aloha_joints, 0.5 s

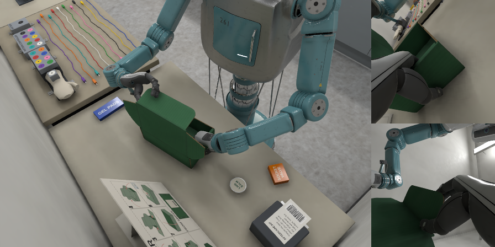R joints 37 13 -13 69 125 -81 -143, 533 -57 1030, 51 86 -6, -67 45 59, 40, tips 14 21 124, 20 76 126, 4 76 125. L joints 35 24 -31 82 71 -74 -67, 480 127 815, 8 -10 -99, -5 99 -10, 5, tips 16 -38 123, 21 -58 124, 5 -59 124. Torso joints 326. Base. Camera 864 461 1700, -40 -43 -81, -65 75 -8
[0.611, 0.425, -0.543, 1.438, 1.239, -1.293, -1.170, 0.05, 0.016, -0.038, 0.123, 0.021, -0.058, 0.124, 0.005, -0.059, 0.124, 0.649, 0.227, -0.234, 1.204, 2.179, -1.406, -2.499, 0.42, 0.014, 0.021, 0.124, 0.020, 0.076, 0.126, 0.004, 0.076, 0.125, 0.326, 0.000, 0.000, 0.000]

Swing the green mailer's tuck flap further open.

[0.610, 0.420, -0.552, 1.417, 1.226, -1.286, -1.182, 0.00, 0.017, -0.049, 0.119, 0.020, -0.052, 0.122, 0.005, -0.057, 0.123, 0.657, 0.246, -0.249, 1.249, 2.164, -1.312, -2.229, 0.47, 0.009, 0.015, 0.124, 0.022, 0.077, 0.126, 0.004, 0.076, 0.125, 0.325, 0.000, 0.000, 0.000]
